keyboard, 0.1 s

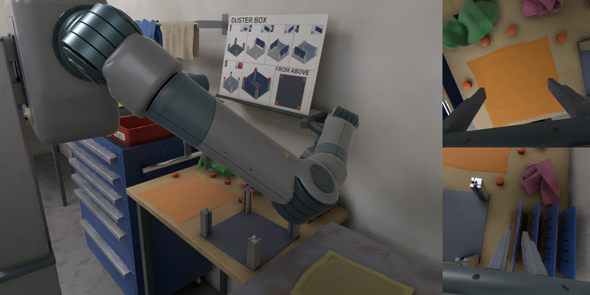R 247 473 905, -28 91 32, 75 0 66, 22. L -81 445 1057, 0 100 0, 57 0 -82, 128. Base. Camera 1428, 0 36 93, 100 -1 0

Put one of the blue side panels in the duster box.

R> a2 f7 w2
